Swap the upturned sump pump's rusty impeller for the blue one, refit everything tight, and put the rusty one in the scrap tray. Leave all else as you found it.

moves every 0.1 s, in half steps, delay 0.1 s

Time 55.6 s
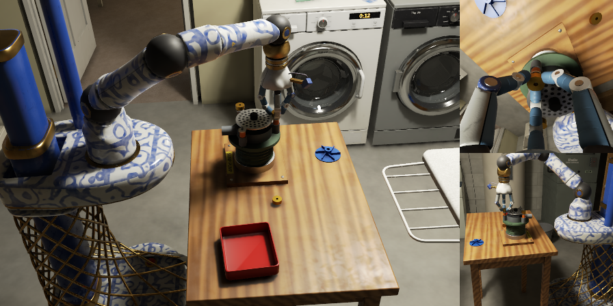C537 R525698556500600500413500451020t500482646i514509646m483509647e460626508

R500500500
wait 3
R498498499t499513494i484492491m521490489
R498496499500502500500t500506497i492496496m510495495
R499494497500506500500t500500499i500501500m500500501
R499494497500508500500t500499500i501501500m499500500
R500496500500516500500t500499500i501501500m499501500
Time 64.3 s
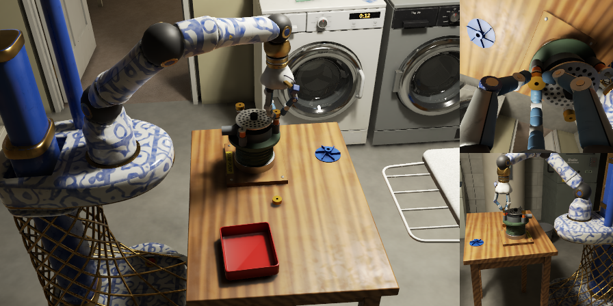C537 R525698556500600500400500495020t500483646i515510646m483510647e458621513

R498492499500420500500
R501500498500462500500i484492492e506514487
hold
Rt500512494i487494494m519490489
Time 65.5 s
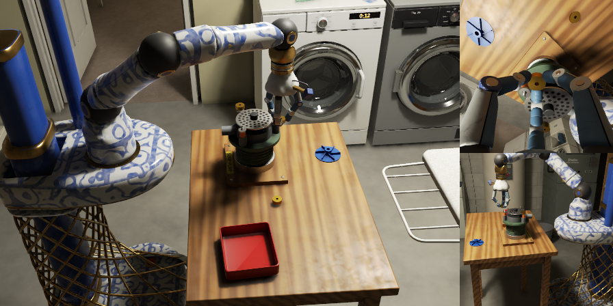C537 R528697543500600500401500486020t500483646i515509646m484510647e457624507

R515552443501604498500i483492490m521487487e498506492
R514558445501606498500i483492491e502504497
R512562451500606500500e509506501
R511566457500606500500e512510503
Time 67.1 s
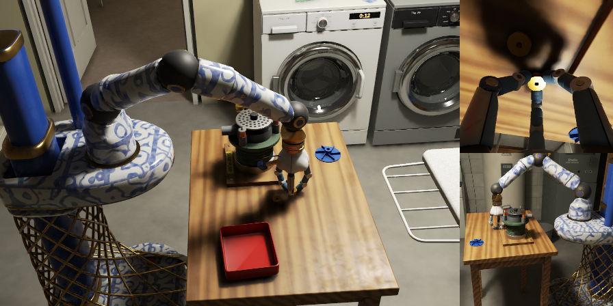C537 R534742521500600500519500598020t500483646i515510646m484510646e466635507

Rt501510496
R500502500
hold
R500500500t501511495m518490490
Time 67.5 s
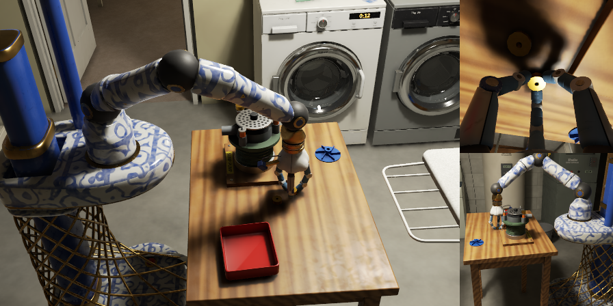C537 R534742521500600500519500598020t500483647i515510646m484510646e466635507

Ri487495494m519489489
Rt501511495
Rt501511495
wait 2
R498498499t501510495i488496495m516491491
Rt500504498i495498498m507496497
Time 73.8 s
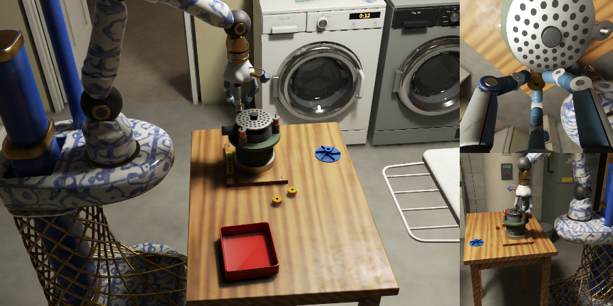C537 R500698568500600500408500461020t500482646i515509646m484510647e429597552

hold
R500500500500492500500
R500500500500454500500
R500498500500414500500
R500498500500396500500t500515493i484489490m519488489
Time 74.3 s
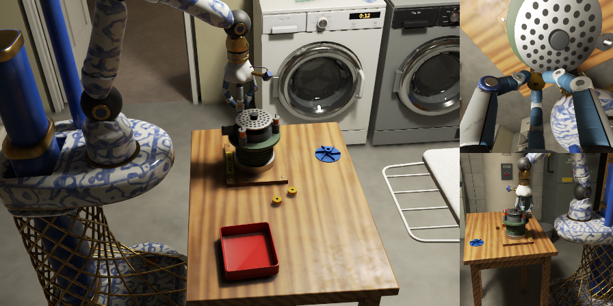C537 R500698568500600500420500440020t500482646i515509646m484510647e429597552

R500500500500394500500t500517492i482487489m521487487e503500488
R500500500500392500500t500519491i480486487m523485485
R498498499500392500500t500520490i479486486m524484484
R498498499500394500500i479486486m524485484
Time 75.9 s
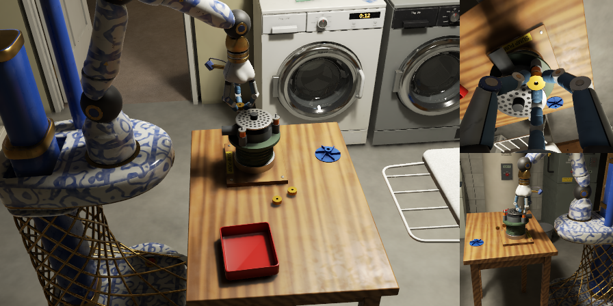C537 R500698569500600500572500570019t500482647i515509646m485510646e431597546

R501498498500394500500
R501498498500392500500
R501498498500392500500
R501498498500394500500
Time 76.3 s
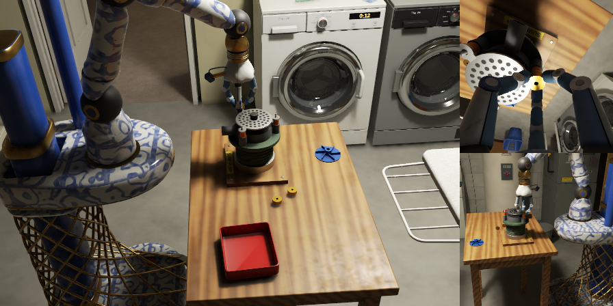C537 R500698569500600500498500600019t500483646i515509646m485510646e431598543

R501498498498394499500
R501498498498394499500
R501498498500392500500i479484486m522483485
R501498498500394500500
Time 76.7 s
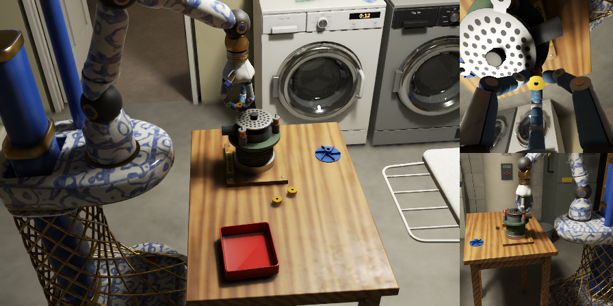C537 R500698568500600500426500567019t500483646i515509646m485510647e432598541

R501498498500394500500e509504478
R501498498499392502500
R501498498500394500500
R500500500500404500500e514512464
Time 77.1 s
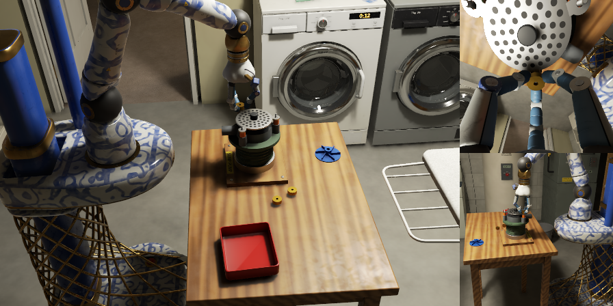C537 R500698568500600500400500492019t500483647i515509646m484509647e434599537

R498502499499412502500e542540408
R501498498500432500500e553556387
R501496498501468498500e532538430
R502498501i481485486
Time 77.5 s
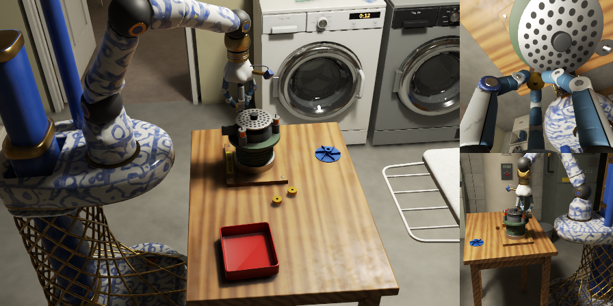C537 R500698568500600500421500439019t500482647i514509646m484509647e441606520

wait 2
R500500500500500500500
hold
Ri482484486m524485484
hold
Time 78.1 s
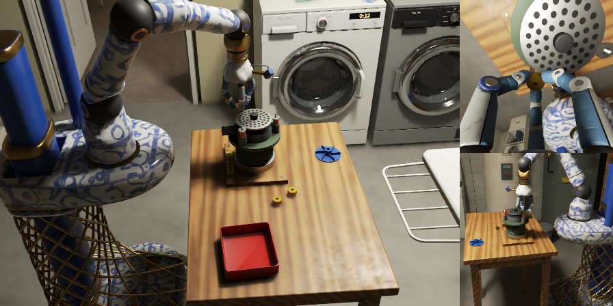C537 R500698568500600500422500438019t500482647i514509646m484509647e442608517

R500500500500500500500
hold
hold
hold
R501498498500502500500t500516492i485488490m518488489
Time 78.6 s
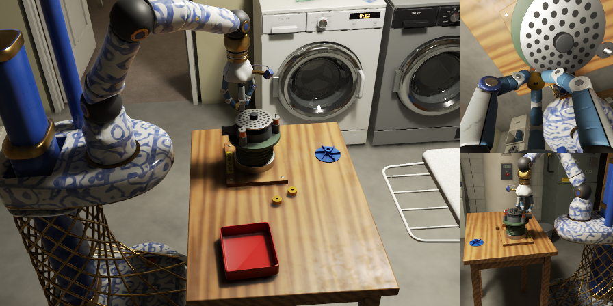C537 R499698568500600500422500438019t500482647i515508646m484509647e442608518

R503498499500506500500t500506498i495496497m506496497e504506493
R503498499500510500500t500499500i501500500m499500500e505504496
R501498498500516500500i501500500m499500500e500498504
R500498500498542499500t500498500i501501500m499500500
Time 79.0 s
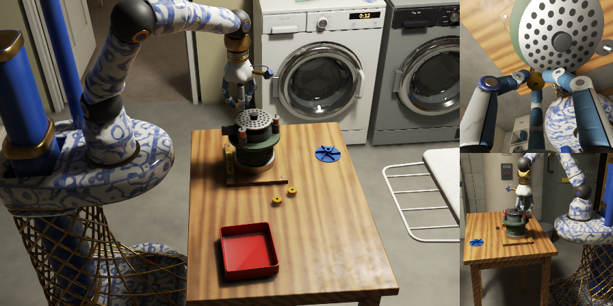C537 R500698568500600500418500442023t500481647i516509646m483511647e442608517

R500500500500568500500t500498500i502501500m499500500
R500500500500588500500t500495499i505503500m495501499
R500500500500602500500t500494499m495502499
R499500502500606500500t500496499i504503500m496502499
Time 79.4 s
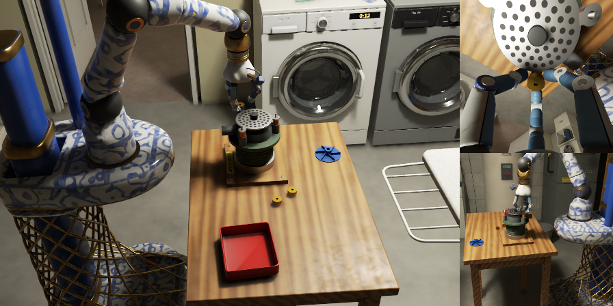C537 R500698568500600500400500495029t500477647i519510646m480512647e439605523

R500500500501606498500t500499500m499501500
R501498498501608498500
R500498500500608500500
R500500500500608500500
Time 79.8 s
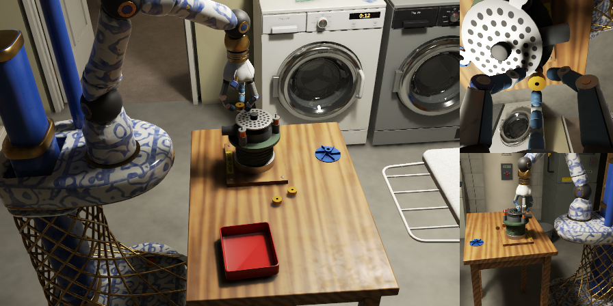C537 R500698568500600500428500569035t500474647i522513646m478513647e435600532

R500500500500608500500
R499498502500606500500
R500500500500608500500
R500500500501608498500
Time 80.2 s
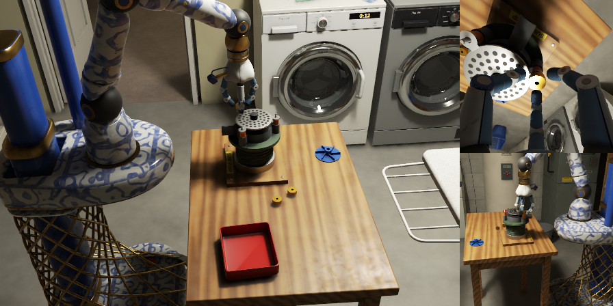C537 R500698568500600499502501600035t500474647i522513646m478513647e433599538

R500500500501608498500
R500500500500606500500
R500500500502606501500
R500498500501608498500
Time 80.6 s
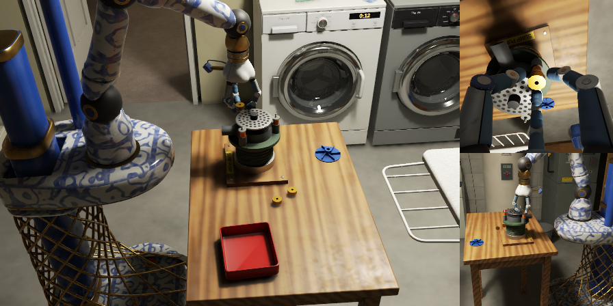C537 R500698568500600500575500567035t500474647i522513646m478513647e432598542

R500498500500608500500
R500500500500606500500
R500500500501608498500
R500500500501608498500
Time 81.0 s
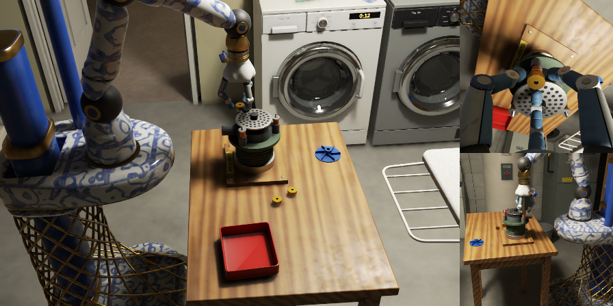C537 R500698568500600500600500491035t500474647i522513646m478513647e431598544

R500500500500608500500e500500500
R500500500502608501500
R500500500501608498500
R500498500500608500500
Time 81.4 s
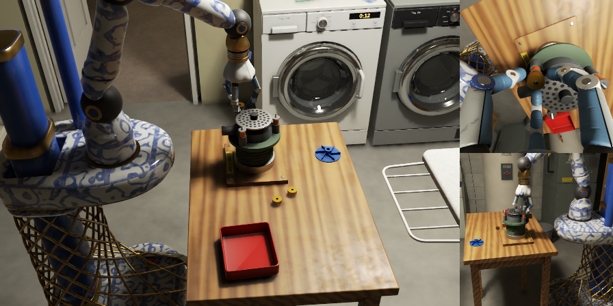C537 R500698568500600500560500420035t500474647i522513646m478513647e431598545

R500498500500608500500
R501500498500608500500
R498500499500606500500
R500500500501606498500
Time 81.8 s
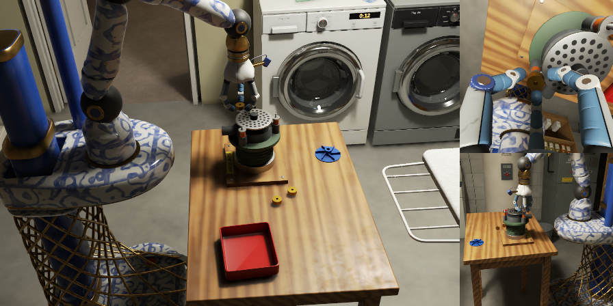C537 R500698568500600500483500402035t500474647i522513646m478513647e430597547

R500500500501608498500
R500500500500606500500
R500500500500598500500
R500498500500562500500
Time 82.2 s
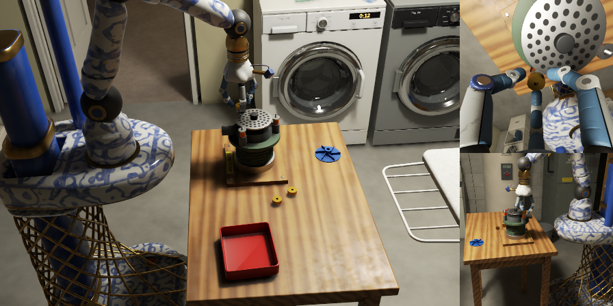C537 R500698568500600500417500444035t500474647i522513646m478513647e430597549

R498498499500524500500
hold
R500500500
Rt500502500i498499500m502498500
Rt500505500i496498500m504497500
Rm504497500
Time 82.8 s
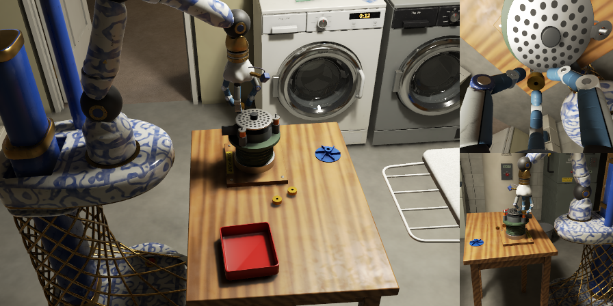C537 R500698568500600500408500461034t500475647i522513646m478513647e429597549

Rt500505500i496498500m505497500
Rt500505500i496497500m505497500
Rt500505500i496497500m501500500
Rt500499500i496497500
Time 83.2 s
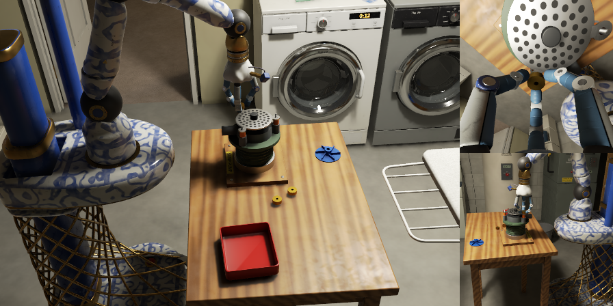C537 R500698568500600500408500461024t500480647i517510647m482510647e429597549

Rt500503499i497499499m505497498
Rt500509496i491495495m513492494
Rt500513494i487493492m517490491
R500500500500494500500m516491492
R500500500500458500500
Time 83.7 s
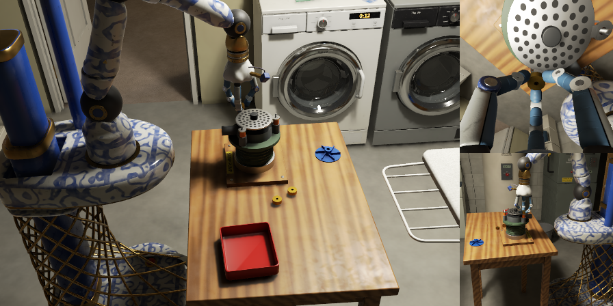C537 R500698568500600500408500461020t500482647i515509646m483509647e429597549

R500498500500418500500i488492493
R500498500500398500500t500512495i487491493m516492492
R500498500500394500500t500513494i485490492m518491491
R499498497500394500500t500515493i483489490m520490489
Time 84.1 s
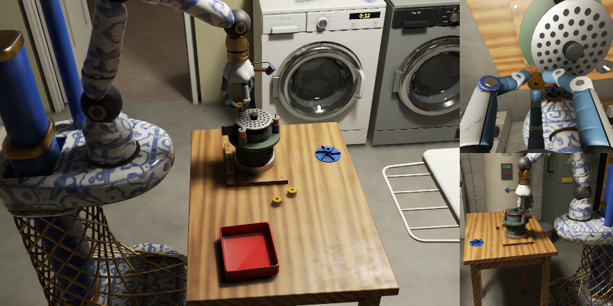C537 R500698569500600500448500415020t500482646i515509646m483509647e430597549

R501498498500392500500i482489489m521489488
R501498498498392499500
R501498498498392499500m520490489
R501498498500392500500
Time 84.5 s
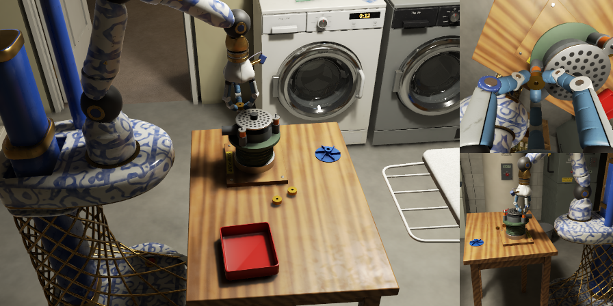C537 R500698569500600500527500404020t500482646i515509646m484508647e430597548

R501498498500394500500
R501498498500394500500
R501498498500394500500
R501498498500392500500
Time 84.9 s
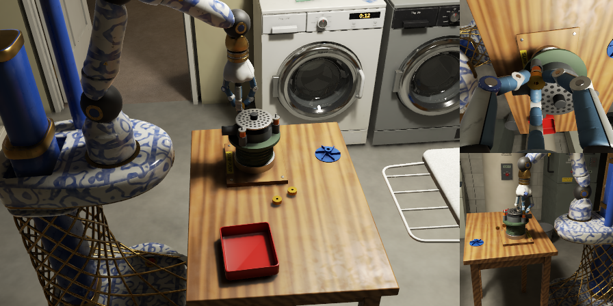C537 R500698569500600500589500454020t500482646i515509646m484508647e430597546

R501498498498392499500
R501498498498392499500
R501498498499394502500
R501498498499394502500
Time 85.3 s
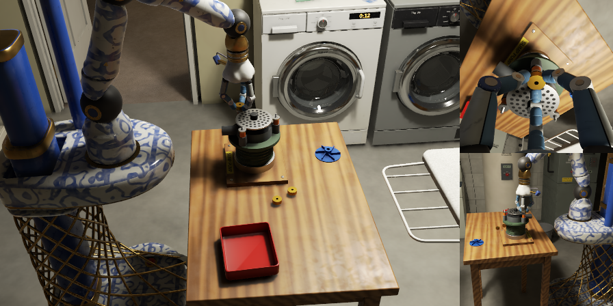C537 R500698568500600500594500533020t500482646i516509646m484508647e430597545

R501498498500392500500e503502483
R501498498500392500500
R501498498500394500500
R500498500500392500500
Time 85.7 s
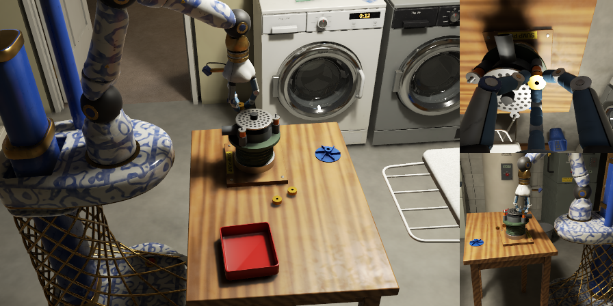C537 R500698568500600500540500591020t500482646i516509646m485509647e432598542

R500498500500392500500
R500498500500392500500
R500498500498394499500
R501498498498394499500
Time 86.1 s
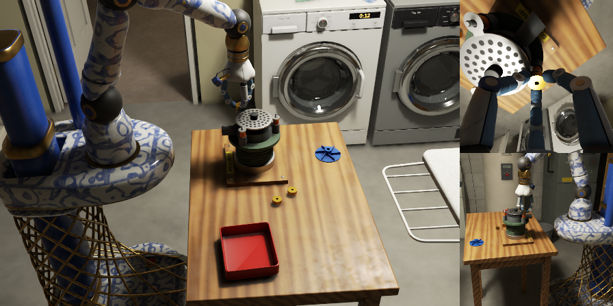C537 R500698568500600500460500592020t500482646i516509646m484509647e432598540

R501498498500392500500e509504475
R500498500499392502500
R498498499500394500500
R499498497500394500500
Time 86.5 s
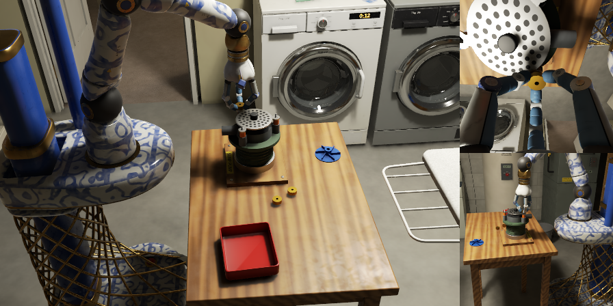C537 R500698569500600500406500534020t500483646i515509646m484509647e434599535

R499498497500392500500
R499500497499392502500i482488489m521491489e525524445
R499498497499398502500e544546412
R501498498500436500500e533540429
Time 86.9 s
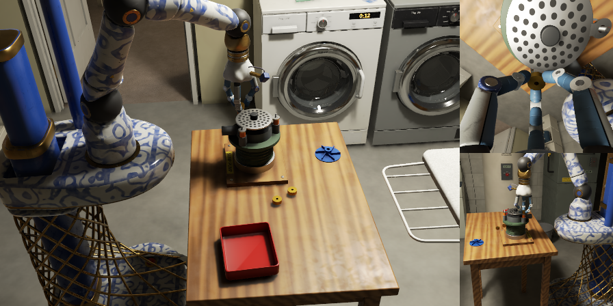C537 R500698569499600500411499455020t500482646i515509646m484508647e438602527

R501498498501476498500
hold
hold
R499498497500504500500t500512494i486490492m518493491e503502495
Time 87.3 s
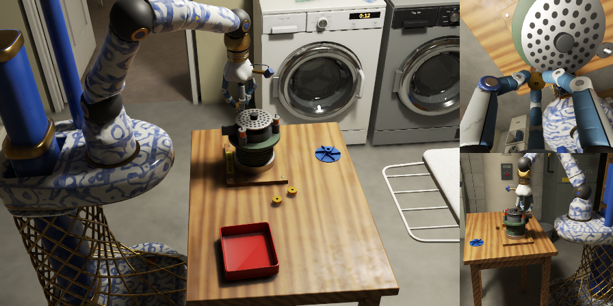C537 R500698569500600500422500438020t500482646i515509646m483509647e442608518

R499498497500506500500t500505498i495496497m507497497e504504493
R501498498500510500500t500499500i500501500m499500500e501502498
R501498498500518500500t500499500i501501500m499501500e498498506
R501498498500542500500t500499500i501501500m499501500
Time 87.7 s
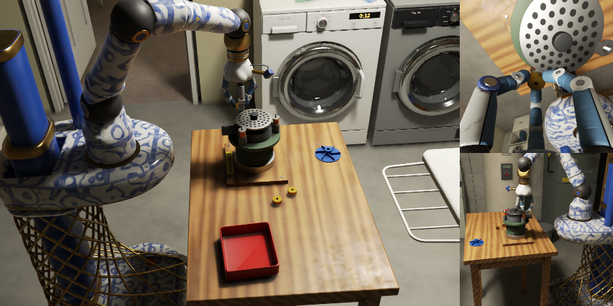C537 R500697569500600500419500442023t500481647i516510646m482510648e442608517

R498500499500568500500t500498500i502501500m499501500
R497500501500588500500t500495499i505503500m496502499
R500500500500600500500
R500500500500604500500i504502500
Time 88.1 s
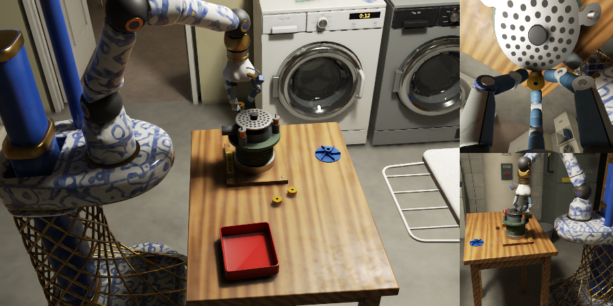C537 R500697568500600500400500494029t500477646i519511646m480512647e439604523

R500500500500604500500
R500500500500604500500m500501500
R500500500500604500500
R499500502500604500500t500500501m501500500
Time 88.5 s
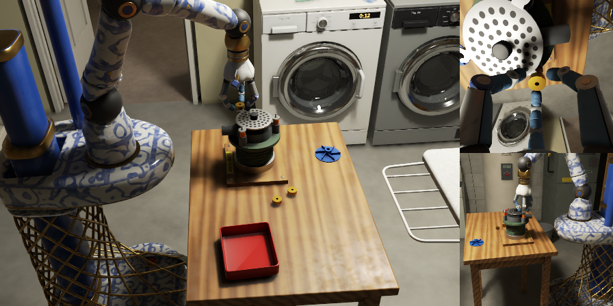C537 R500698568500600500426500567035t500475646i522513646m477513647e435601531

R500498500500604500500
R500498500501604498500
R500500500501604498500
R500500500500604500500
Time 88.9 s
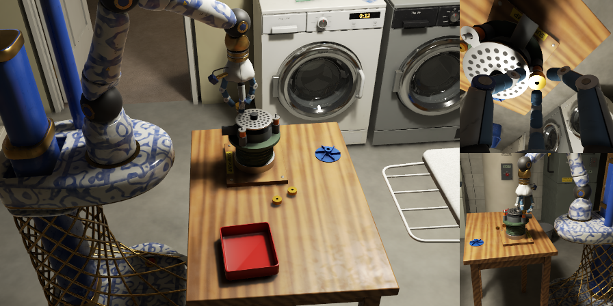C537 R500697568501600500497500600034t500475647i522513646m478513647e433599538

R500500500502604501500
R500500500500602500500
R500498500500604500500
R500498500500604500500
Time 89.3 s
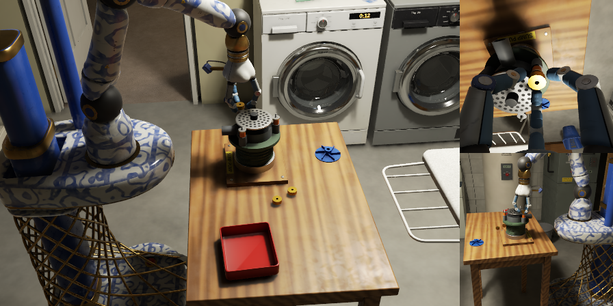C537 R500697568500600500569500573034t500475647i522513646m478513647e432598541

R500500500500604500500
R500500500501604498500
R500500500501604498500
R498500499500604500500
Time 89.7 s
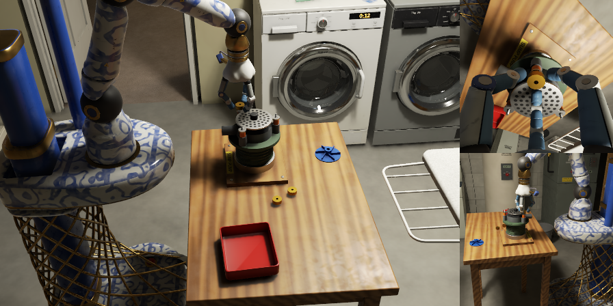C537 R500697568500600500600500501034t500475647i522513646m478513647e431598544

R500500500500604500500
R500498500501604498500e499500502
R500498500501604498500
R500500500502604501500
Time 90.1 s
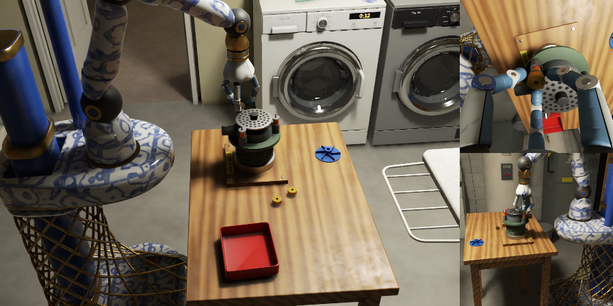C537 R500697568500600500571500429034t500475647i522513646m478513647e430597545

R500500500502604501500
R500500500500604500500
R500500500500604500500
R500500500500604500500
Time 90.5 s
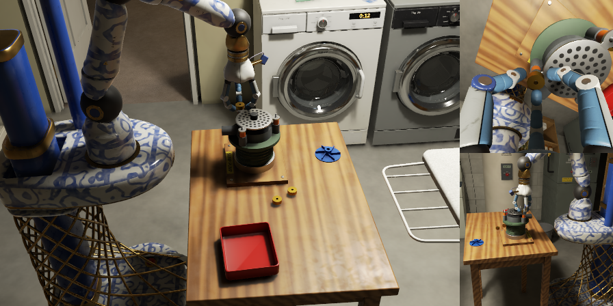C537 R500697568500600500499500400034t500475647i522513646m478513647e430597547

R500500500500606500500
R500500500500604500500
R500498500500596500500
R500498500498560499500
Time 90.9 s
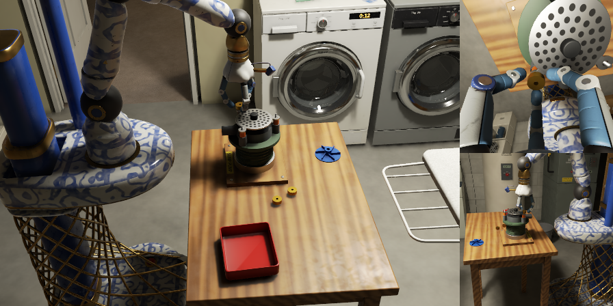C537 R500698568500600500428500430034t500475647i522513646m478513647e430597548

hold
R500500500500502500500
hold
Rt500504500i498499500m503498500
Rt500506500i496498500m504497500
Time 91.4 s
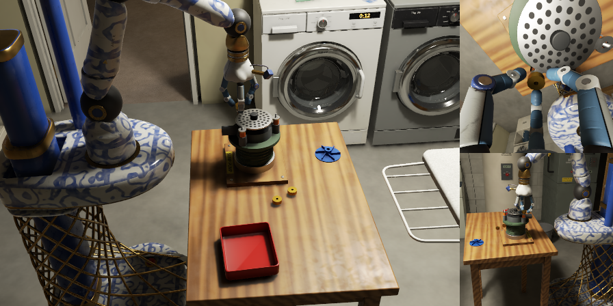C537 R500697568500600500417500444034t500475647i522513646m478513647e430597549

Rt500506500m505497500
Rt500506500i496498500m505497500
Rt500501499i496497500m505497499
Rt500500499i496497500m500500499
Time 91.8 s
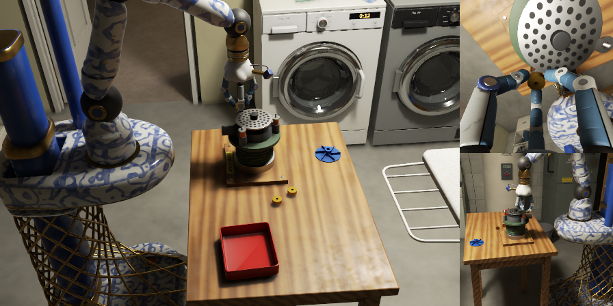C537 R500697568500600500417500444025t500480647i518511646m482510647e430597549

Ri496497500m500500499
Rt500508497i494497497m508495496
Rt500513495i489494494m515492493
Rt500514495i488493493m516491493
R500500500500494500500i488493493
R499498497500456500500t500512495
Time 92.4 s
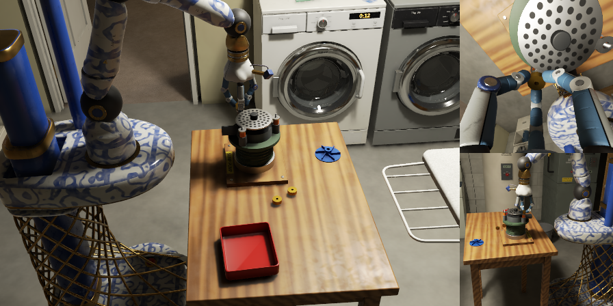C537 R500697569500600500417500444020t500482647i516509646m484509646e430597549

R499498497500416500500
R499500497500400500500i487492493m516492492
R499500497500396500500t500514493i486491491m518491490
R501498498500396500500t500515493i484489490m520491489
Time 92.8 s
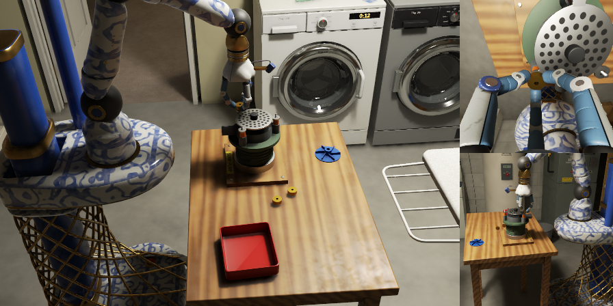C537 R500697569500600500456500410020t500482647i515510646m483508647e430597548

R501498498498396499500t500516492i483489489e503500488
R499498497498396499500
R499498497500396500500
R501498498500396500500
